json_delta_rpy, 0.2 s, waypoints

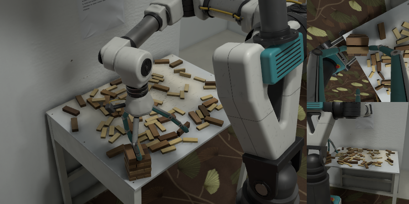R 380 80 101, -4 -6 -100, 51 -86 4, 139, tips 0 -45 199, 39 22 199, -119 69 177. Base. Camera -222 681 881, 55 -59 -59, -73 -69 1

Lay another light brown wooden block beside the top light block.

{"arm": {"position": {"x": 1.2, "y": 1.5, "z": -5.3}, "rotation": {"roll": 0.0, "pitch": -0.1, "yaw": 0.0}, "grip": 0.71, "thumb": {"thumb_x": 0.0, "thumb_y": 3.0, "thumb_z": -0.3}, "index": {"index_x": -3.1, "index_y": -4.3, "index_z": -0.6}, "middle": {"middle_x": 0.2, "middle_y": 0.0, "middle_z": 0.0}}}
